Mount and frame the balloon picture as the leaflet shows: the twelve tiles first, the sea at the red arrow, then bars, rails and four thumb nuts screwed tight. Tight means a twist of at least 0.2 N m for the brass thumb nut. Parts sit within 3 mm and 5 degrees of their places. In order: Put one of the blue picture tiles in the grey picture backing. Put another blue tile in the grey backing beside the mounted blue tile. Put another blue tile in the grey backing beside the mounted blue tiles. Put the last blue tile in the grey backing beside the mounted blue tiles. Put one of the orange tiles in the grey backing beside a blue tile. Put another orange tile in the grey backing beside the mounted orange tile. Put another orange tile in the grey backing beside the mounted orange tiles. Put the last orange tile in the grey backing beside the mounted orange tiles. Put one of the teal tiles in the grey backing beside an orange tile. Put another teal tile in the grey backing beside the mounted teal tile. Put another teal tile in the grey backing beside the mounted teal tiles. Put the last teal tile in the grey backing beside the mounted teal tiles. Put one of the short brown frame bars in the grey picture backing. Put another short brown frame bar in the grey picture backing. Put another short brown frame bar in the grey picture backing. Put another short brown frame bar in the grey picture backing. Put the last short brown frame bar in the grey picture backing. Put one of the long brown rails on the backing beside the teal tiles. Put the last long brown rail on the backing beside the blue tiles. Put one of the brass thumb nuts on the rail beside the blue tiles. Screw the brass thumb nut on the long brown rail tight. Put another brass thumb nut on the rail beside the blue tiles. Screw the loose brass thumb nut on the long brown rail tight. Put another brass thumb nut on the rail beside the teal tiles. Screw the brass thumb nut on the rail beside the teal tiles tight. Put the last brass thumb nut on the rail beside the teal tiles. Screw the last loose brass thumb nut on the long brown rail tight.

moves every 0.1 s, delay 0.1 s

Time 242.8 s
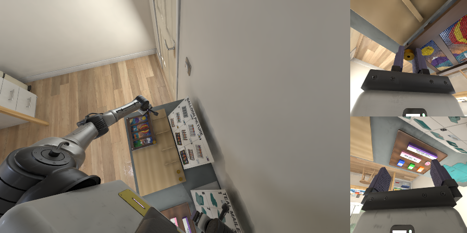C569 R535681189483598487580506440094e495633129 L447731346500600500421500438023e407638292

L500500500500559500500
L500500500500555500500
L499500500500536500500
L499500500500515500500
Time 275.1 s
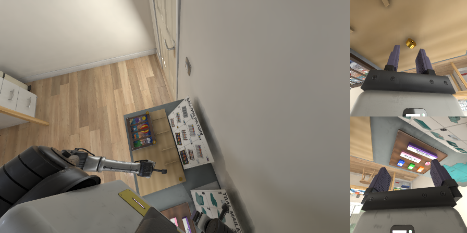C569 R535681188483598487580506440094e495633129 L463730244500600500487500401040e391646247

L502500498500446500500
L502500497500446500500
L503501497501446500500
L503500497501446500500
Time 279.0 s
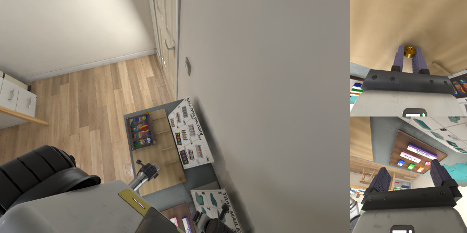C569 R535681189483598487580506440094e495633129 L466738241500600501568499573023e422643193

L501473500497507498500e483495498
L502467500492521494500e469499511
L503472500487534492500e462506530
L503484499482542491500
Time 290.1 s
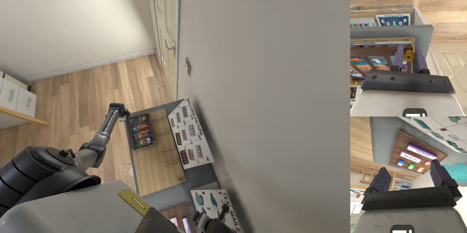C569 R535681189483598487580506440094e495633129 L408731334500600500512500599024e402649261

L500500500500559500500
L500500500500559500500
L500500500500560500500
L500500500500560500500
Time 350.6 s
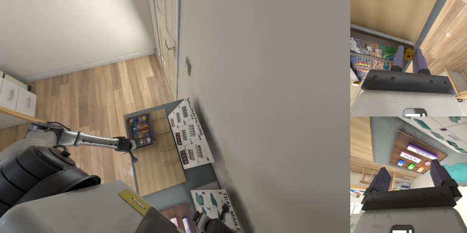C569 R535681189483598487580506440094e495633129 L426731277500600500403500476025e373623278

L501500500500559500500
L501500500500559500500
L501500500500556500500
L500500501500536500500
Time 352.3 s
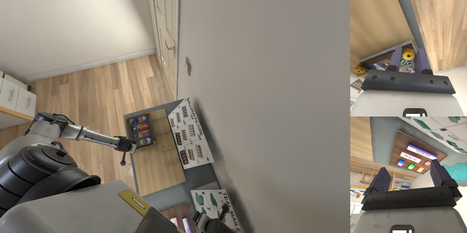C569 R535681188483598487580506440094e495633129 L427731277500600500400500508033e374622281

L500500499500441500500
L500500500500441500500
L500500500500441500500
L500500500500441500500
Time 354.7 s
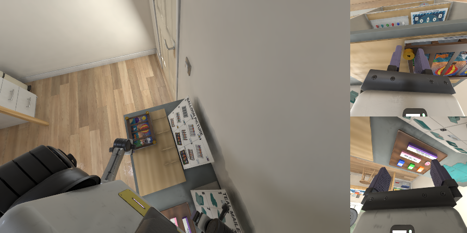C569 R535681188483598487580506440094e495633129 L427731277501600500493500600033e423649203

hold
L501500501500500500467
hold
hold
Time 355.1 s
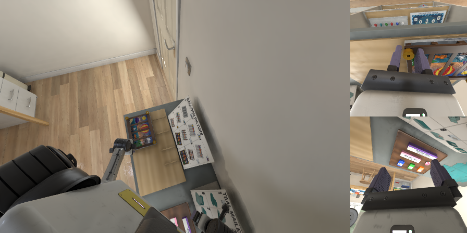C569 R535681188483598487580506440094e495633129 L426730277500600500493500600033e423649203

hold
hold
hold
L500500501500504500500
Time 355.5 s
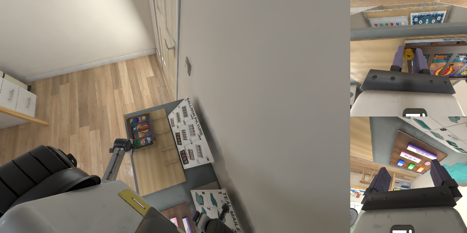C569 R535681188483598487580506440094e495633129 L426731277500600500493500600025e423649203

L500500501500524500500
L500500501500545500500e455493511
L500500501500557500500
L500500501500560500500
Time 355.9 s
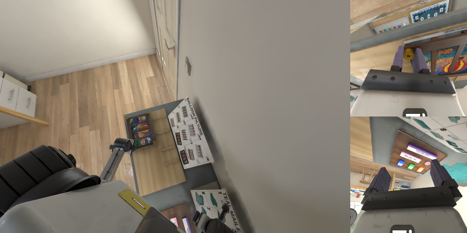C569 R535681188483598487580506440094e495633129 L426731277500600500534500594025e408646207

L500500502500560500500
L501500502500560500500
L501500502500560500500
L501500502500560500500e457484543
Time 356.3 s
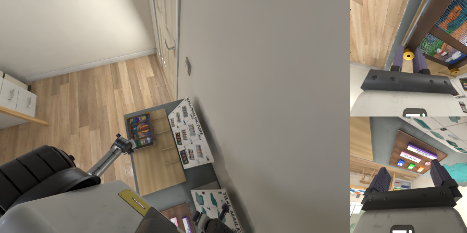C569 R535681188483598487580506440094e495633129 L426731277500600500593500537025e389641219

L501500502500560500500
L501500502500561500500
L501500502501560500500
L501500502501560500500
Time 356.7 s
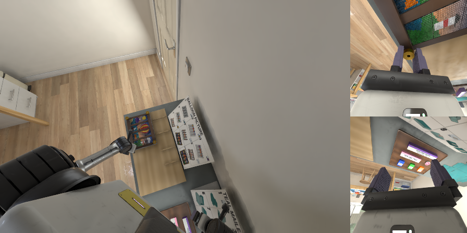C569 R535681188483598487580506440094e495633129 L426731277500600500589500455025e375634237

L501500502500560500500
L501500502500560500500
L501500501500560500500
L501500501500560500500
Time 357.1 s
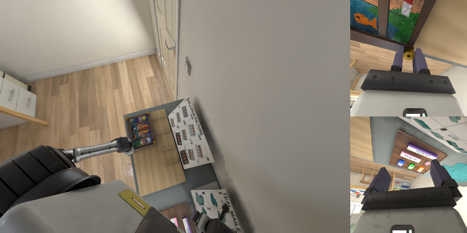C569 R535681188483598487580506440094e495633129 L426731277500600500526500403025e370629256

L501500501500560500500
L501500501500560500500
L501500501500560500500
L501500501500559500500
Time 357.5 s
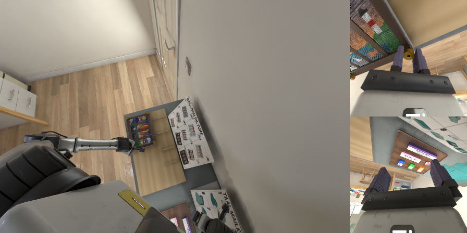C569 R535681189483598487580506440094e495633129 L426731277500600500444500417025e371625270

L501500501500560500500
L501500501500560500500
L501500501500560500500
L501500501500559500500
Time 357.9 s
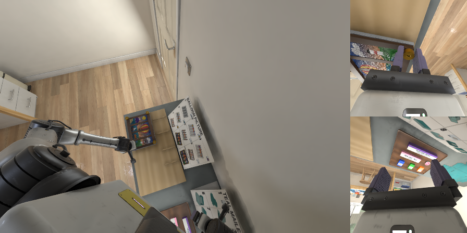C569 R535681188483598487580506440094e495633129 L426731277500600500401500487025e374622281

L501500501500559500500
L501500501500555500500
L500500501500536500500
L500500501500515500500
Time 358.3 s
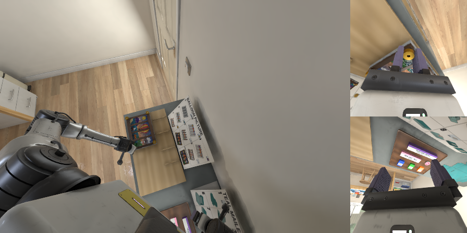C569 R535681188483598487580506440094e495633129 L426731277500600500421500562025e377620288

hold
hold
L500500501500499500515
L500500501500499500508
hold
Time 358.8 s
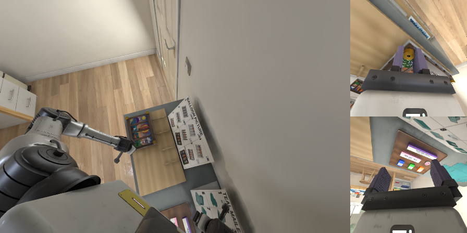C569 R535681188483598487580506440094e495633129 L426731277500600500425500566025e377620288

hold
hold
hold
L500500499500496500500
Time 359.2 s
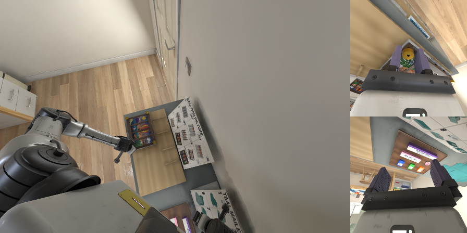C569 R535681188483598487580506440094e495633129 L426731277500600500425500566033e377620288

L500500500500476500500
L501500500500454500500
L500500499500441500500e490506477
L500500499500439500500
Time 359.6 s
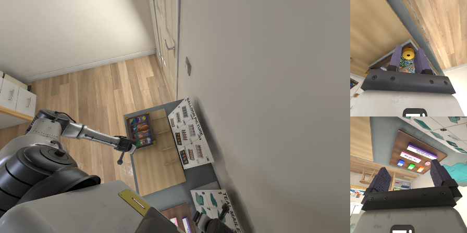C569 R535681189483598487580506440094e495633129 L427731277500600500404500528033e375621283

L499500499500439500500
L500500501500439500500
L500500500500439500500
L500500500500439500500
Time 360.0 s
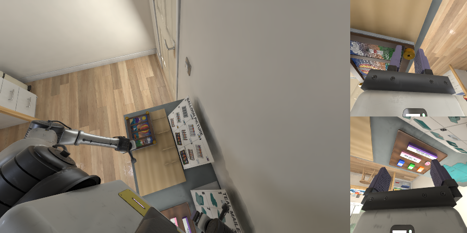C569 R535681189483598487580506440094e495633129 L427731277500600500417500445033e372624273

L500500499500439500500
L500500500500439500500e496511463
L501500500501439500500
L500500499500439500500
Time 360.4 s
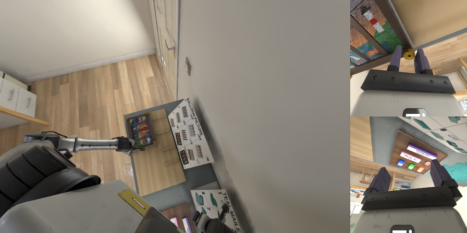C569 R535681189483598487580506440094e495633129 L426731277500600500489500401033e370628259

L500500500500439500500
L500500500500439500500
L500501499500439500500
L501501499500439500500
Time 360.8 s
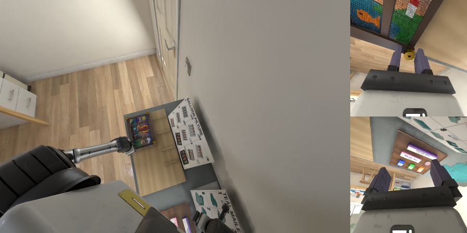C569 R535681189483598487580506440094e495633129 L427731277500600500569499428033e374633241

L500500500500439501500
L500500500500443501500
L500500500501463500500
L500500500501486500500
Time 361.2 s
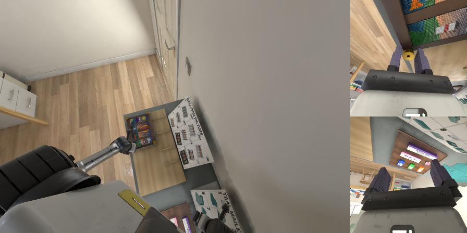C569 R535681188483598487580506440094e495633129 L426731277500600499600500502033e383639224

hold
hold
L501500500500501500467
hold
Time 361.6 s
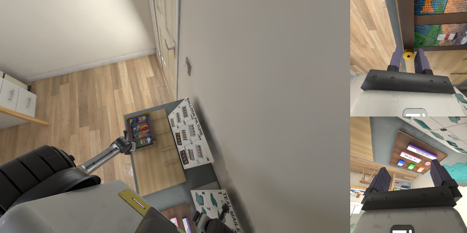C569 R535681188483598487580506440094e495633129 L426731277500600500600500507033e384639224

L500500500500500500500
hold
hold
hold
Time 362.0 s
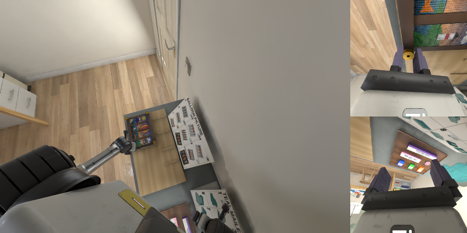C569 R535681189483598487580506440094e495633129 L426731277500600500600500507025e384639224

L501500500500504500500
L501500500500523500500
L501500500500544500500
L501500500500555500500
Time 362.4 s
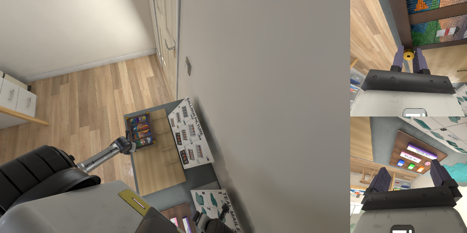C569 R535681189483598487580506440094e495633129 L426731277500600500597500476025e379637231

L501500500500557500500
L501500501500557500500
L500500501500558500500
L500500501500558500500
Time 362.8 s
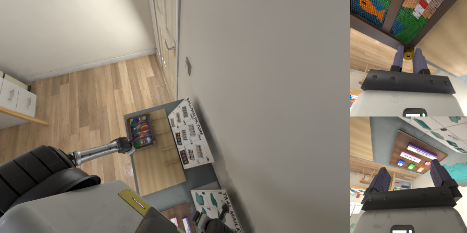C569 R535681188483598487580506440094e495633129 L427731277500600500549500413025e371631249

L500500501500557500500
L500500501500557500500
L500500501500557500500
L500500501500557500500
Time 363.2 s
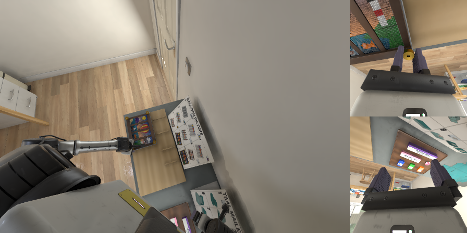C569 R535681189483598487580506440094e495633129 L427731277500600500470500405025e370626265

L500501501501557500500
L500501502501558500500
L500501502501558500500
L500501502501558500500
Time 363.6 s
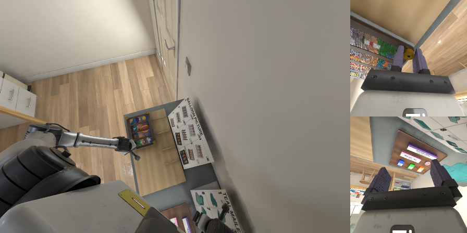C569 R535681188483598487580506440094e495633129 L426731276500600500410500457025e373623276

L500501502501557500500
L500501502501552500500
L501500502501547500500
L501500502500545500500
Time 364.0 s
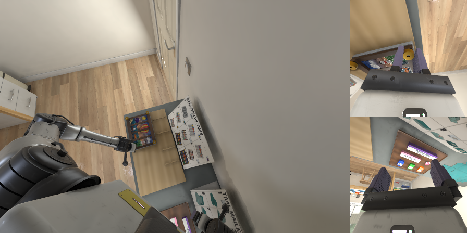C569 R535681189483598487580506440094e495633129 L426731277500600500404500530025e376621285

L501500500500542500500
L500500500500527500500
hold
hold
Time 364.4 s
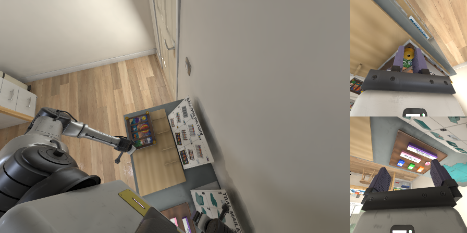C569 R535681188483598487580506440094e495633129 L427731277500600500423500564023e378620288

hold
hold
L500500500500501500514
L500500500500501500510
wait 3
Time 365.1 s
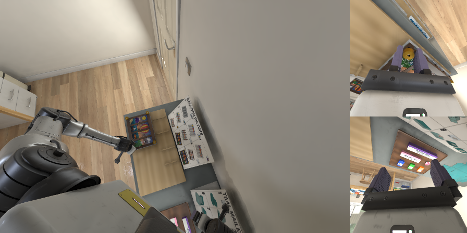C569 R535681189483598487580506440094e495633129 L427731277500600500423500564033e378620288

hold
L500500500500496500500
L500500500500478500500
L500500500500458500500e492504483
L500500500500447500500
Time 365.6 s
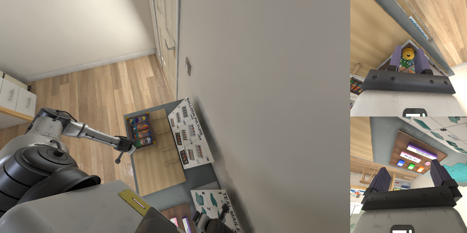C569 R535681189483598487580506440094e495633129 L427731277500600500412500548033e376621285

L500500499500449500500
L500500500500467500500
L500500500500487500500
L500500501
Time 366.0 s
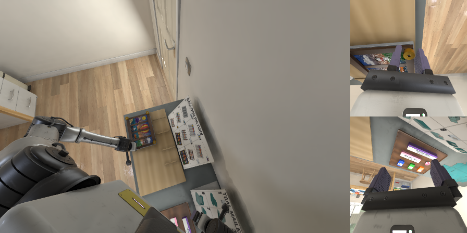C569 R535681188483598487580506440094e495633129 L426731277500600500400500492033e374622280

hold
L500500500500500500467
hold
hold
hold
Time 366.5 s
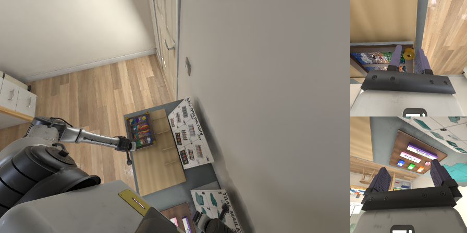C569 R535681189483598487580506440094e495633129 L426731277500600500400500491032e374622280

hold
hold
L501500500500502500500
L501500500500510500500
